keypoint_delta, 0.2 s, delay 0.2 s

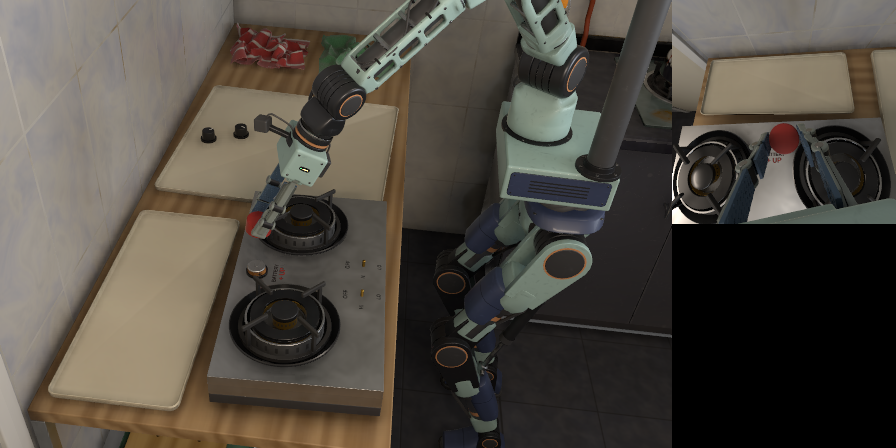R -93 803 1014, -45 89 -4, -14 -3 99, 46. Base. Camera 1785, 3 62 78, 100 -5 0

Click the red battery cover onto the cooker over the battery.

R502530470500498507500500487 B500500500
